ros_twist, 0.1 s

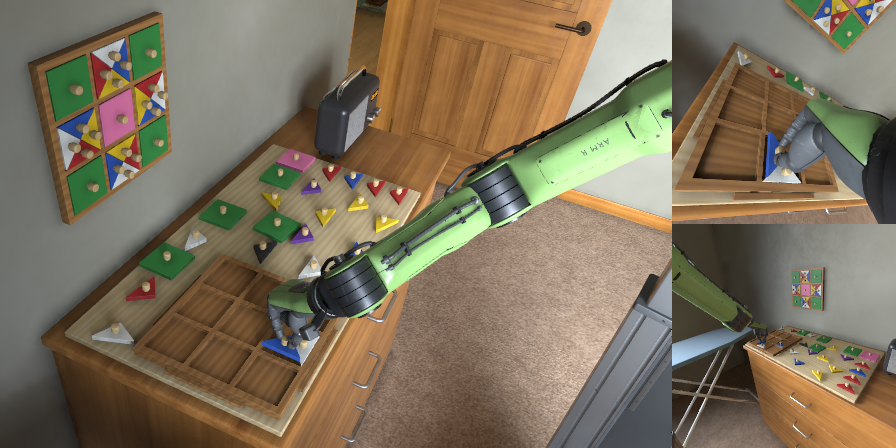R 394 -557 62, -2 -2 -100, -10 -99 3, 3, tips 15 34 124, 16 60 125, 6 44 72, -10 40 64. Base. Camera 900 -165 802, -66 -43 -61, -61 78 11

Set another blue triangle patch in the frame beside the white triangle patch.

twist: {linear: {x: 0.001, y: -0.001, z: -0.043}, angular: {x: 0.05, y: -0.03, z: 0.00}}
gripper: {position: 0.000}
thumb: {thumb_x: 0.000, thumb_y: 0.000, thumb_z: 0.000}
index: {index_x: 0.000, index_y: 0.000, index_z: 0.000}
middle: {middle_x: 0.000, middle_y: 0.000, middle_z: 0.000}
ring: {ring_x: 0.000, ring_y: 0.000, ring_z: 0.000}
cmd_vel: {linear: {x: 0.000, y: 0.000}, angular: {z: 0.00}}
